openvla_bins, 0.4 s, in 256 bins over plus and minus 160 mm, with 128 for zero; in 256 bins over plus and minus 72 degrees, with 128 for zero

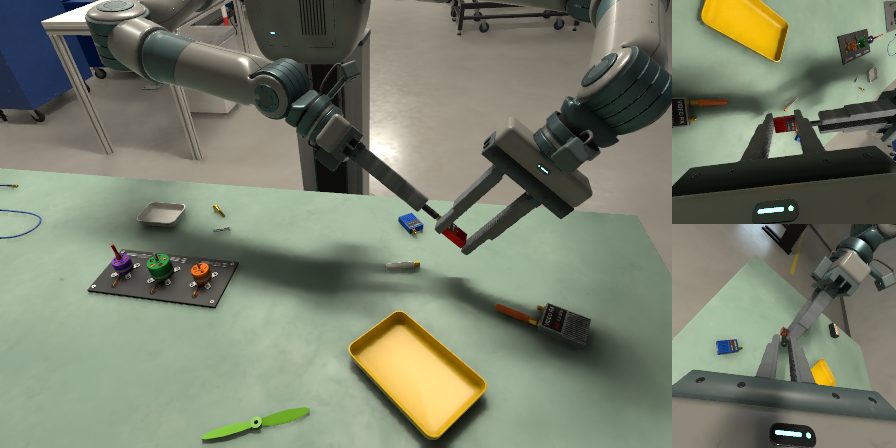R 119 -37 611, 78 62 4, -8 17 -98, 18. L 175 15 594, -51 60 61, -78 -62 -4, 39. Camera 481, -5 -77 -64

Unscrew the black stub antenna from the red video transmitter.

128 128 128 128 128 128 0 128 128 128 128 128 128 58
